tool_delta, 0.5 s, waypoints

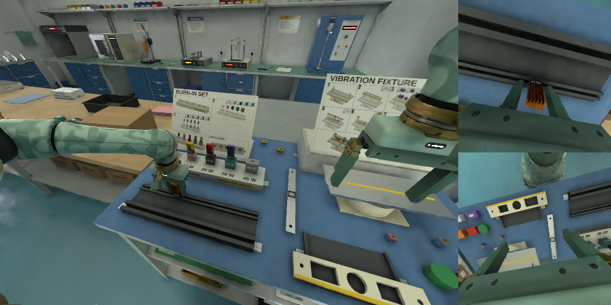R 257 217 172, 0 100 0, -96 0 28, 110. L -188 452 338, 0 100 0, -96 0 27, 45. Base. Camera 456, 0 63 77, 100 0 0

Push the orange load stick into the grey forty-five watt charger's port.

R500500500 L500500500500500500455 B500500500
